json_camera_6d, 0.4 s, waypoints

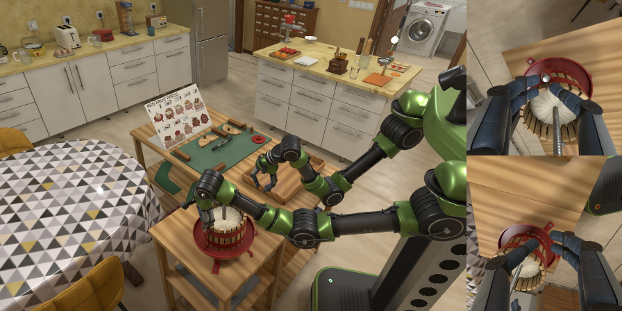R 120 126 1230, -11 79 61, 92 31 -24, 18, tips 0 -18 145, 12 17 146, -12 17 146. L -106 246 1105, 1 85 53, -47 -46 75, 15, tips 0 17 145, 12 -16 146, -12 -15 146. Base. Camera 1844, 2 -80 -60
{"right": {"position": [0.120, 0.126, 1.230], "rotation": [0.379, -0.532, 0.758, 0.919, 0.315, -0.238], "gripper": 0.018, "thumb": [0.000, -0.018, 0.145], "index": [0.012, 0.017, 0.146], "middle": [-0.012, 0.017, 0.146]}, "left": {"position": [-0.106, 0.246, 1.105], "rotation": [-0.882, 0.253, -0.397, -0.471, -0.464, 0.751], "gripper": 0.015, "thumb": [0.000, 0.017, 0.145], "index": [0.012, -0.016, 0.146], "middle": [-0.012, -0.015, 0.146]}, "base": [0.000, 0.000, 0.000]}

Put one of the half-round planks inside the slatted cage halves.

{"right": {"position": [0.120, 0.126, 1.230], "rotation": [0.379, -0.532, 0.757, 0.919, 0.313, -0.240], "gripper": 0.018, "thumb": [0.000, -0.017, 0.145], "index": [0.012, 0.017, 0.146], "middle": [-0.012, 0.018, 0.146]}, "left": {"position": [0.040, 0.249, 1.070], "rotation": [-0.876, 0.156, -0.456, -0.451, -0.598, 0.663], "gripper": 0.017, "thumb": [0.000, 0.018, 0.145], "index": [0.012, -0.016, 0.146], "middle": [-0.012, -0.016, 0.147]}, "base": [0.000, 0.000, 0.000]}
